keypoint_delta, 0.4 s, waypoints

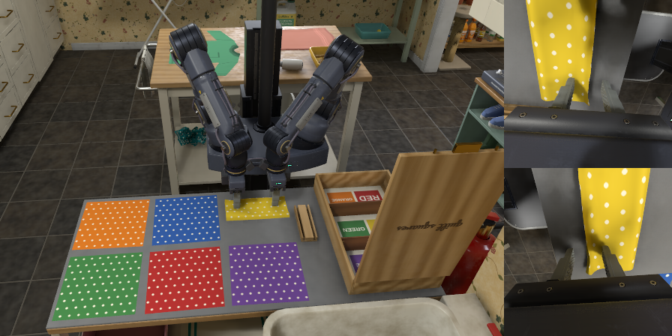R -33 930 1008, 0 100 0, 11 0 -99, 44. L 90 930 1022, 0 100 0, -11 0 99, 43. Base. Camera 946, 1 62 78, 100 -2 0

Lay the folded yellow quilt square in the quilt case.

R500501501500500495499500504 L500501500501500500501500500 B500500500
